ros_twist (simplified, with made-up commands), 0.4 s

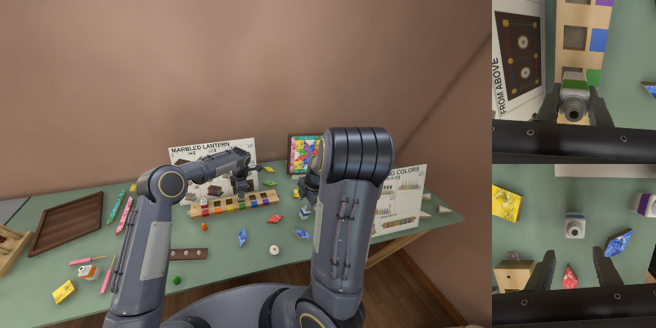R 408 -359 117, 0 1 -100, -100 -9 0, 47. L 541 -98 95, 0 0 -100, -100 0 0, 31. Base. Camera 55 -20 734, 72 -15 -67, -21 -98 0

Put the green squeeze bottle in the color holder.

right_twist: {linear: {x: -0.008, y: -0.047, z: -0.006}, angular: {x: -0.01, y: 0.00, z: -0.20}}
right_gripper: {position: 0.047}
left_twist: {linear: {x: 0.002, y: -0.002, z: -0.001}, angular: {x: 0.00, y: 0.00, z: 0.00}}
left_gripper: {position: 0.027}
cmd_vel: {linear: {x: 0.000, y: 0.000}, angular: {z: 0.000}}
